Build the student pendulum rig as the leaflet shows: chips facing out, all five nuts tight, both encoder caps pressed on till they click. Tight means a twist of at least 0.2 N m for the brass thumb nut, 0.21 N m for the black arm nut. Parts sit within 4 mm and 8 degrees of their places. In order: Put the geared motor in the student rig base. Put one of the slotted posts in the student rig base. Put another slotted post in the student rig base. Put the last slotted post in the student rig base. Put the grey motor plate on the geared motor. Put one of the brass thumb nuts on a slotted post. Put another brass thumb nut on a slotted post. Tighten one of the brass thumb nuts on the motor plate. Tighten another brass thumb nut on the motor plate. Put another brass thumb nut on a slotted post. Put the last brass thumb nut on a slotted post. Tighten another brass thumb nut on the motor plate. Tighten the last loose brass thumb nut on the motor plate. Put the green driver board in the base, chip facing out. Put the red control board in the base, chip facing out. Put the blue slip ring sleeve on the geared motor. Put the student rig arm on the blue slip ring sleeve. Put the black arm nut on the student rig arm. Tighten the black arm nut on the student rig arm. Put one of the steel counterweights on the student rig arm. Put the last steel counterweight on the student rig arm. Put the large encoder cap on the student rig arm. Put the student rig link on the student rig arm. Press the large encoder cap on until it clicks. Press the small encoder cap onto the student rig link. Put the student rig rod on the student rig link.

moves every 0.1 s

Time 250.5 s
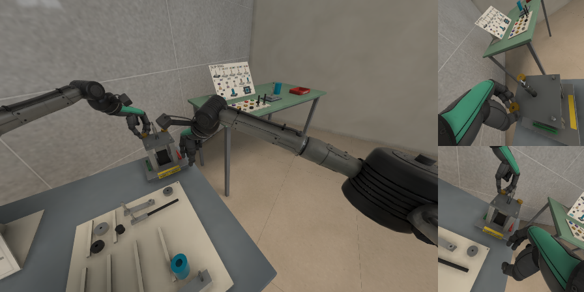C535 R472578344484598492453500588035t515522624i524572626m506571625r490540566l479539559e564545284 L421573375500600499470499405015t518468624i523435625m505440625r490459557l478459552e391531272 E506521

Lt497473489r500499499l500499499
hold
hold
Lt496473489r500499499l500500499
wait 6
L504499499500503500500t495473489r500499500
L504499498500505500500t497467484i498519493m501514493
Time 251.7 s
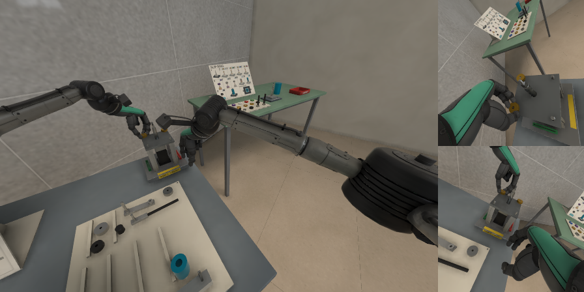C535 R472578344484598492453500588035t515522624i524572626m506571625r490540566l479539559e564545284 L421573375500600499468499405015t517468624i523436625m505439625r490457556l478459551e391531272 E506521

L504499498500508500500t497465483i498520492m501515492
L505499498499511500500
L506499498499512500500
L506499498500513499500e504499504
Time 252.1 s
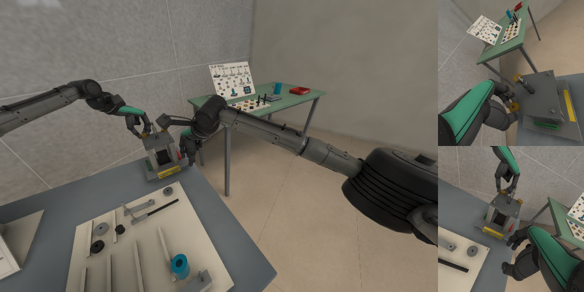C535 R472578344485598492453500588035t515522624i524572626m506571625r490540566l479539559e564545283 L421573375500600499456499410014t517467624i526437625m506440624r490457556l478459551e392532272 E506521

L506499497500516499500
L507499497500518500500
L507499497500513500500
hold
